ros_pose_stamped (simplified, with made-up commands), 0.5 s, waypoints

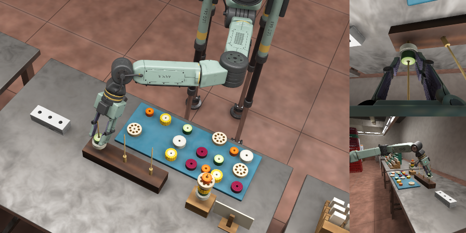R 825 -382 122, 46 -21 -86, 41 91 0, 39. Base. Camera 1695 -49 1457, -60 -6 -80, -20 98 8
pose: {position: {x: 0.8246, y: -0.3823, z: 0.1215}, orientation: {x: 0.202, y: 0.944, z: -0.054, w: 0.256}}
gripper: {position: 0.0390}
base: {forward: 0.0000, left: 0.0000, turn_left: 0.000}

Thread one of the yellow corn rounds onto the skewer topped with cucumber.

pose: {position: {x: 0.8020, y: -0.3717, z: 0.1215}, orientation: {x: 0.198, y: 0.944, z: -0.051, w: 0.258}}
gripper: {position: 0.0445}
base: {forward: 0.0001, left: 0.0001, turn_left: 0.000}
